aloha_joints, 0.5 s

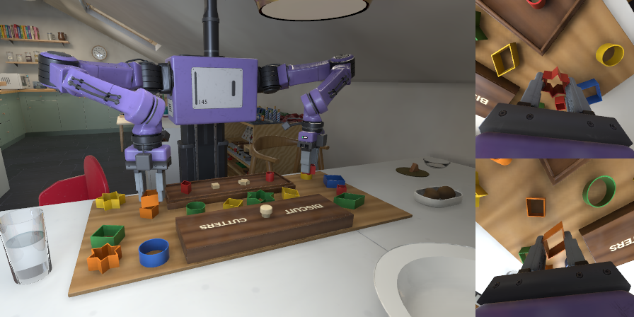R joints 101 62 66 106 65 89 -142, 487 -290 92, 0 0 -100, 37 93 0, 36. L joints 110 56 55 120 68 82 -115, 427 217 90, 0 0 -100, -48 88 0, 43. Torso joints 703. Base. Camera 1150 -332 366, -89 36 -27, 37 93 1
[1.927, 0.982, 0.963, 2.096, 1.180, 1.431, -2.002, 0.46, 1.756, 1.080, 1.159, 1.850, 1.129, 1.555, -2.474, 0.38, 0.703, 0.000, 0.000, 0.000]

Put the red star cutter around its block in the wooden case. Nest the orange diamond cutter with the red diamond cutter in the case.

[1.878, 0.710, 1.079, 2.162, 1.198, 1.434, -1.890, 0.43, 1.813, 1.113, 1.124, 2.169, 1.063, 1.580, -2.598, 0.36, 0.705, 0.000, 0.000, 0.000]
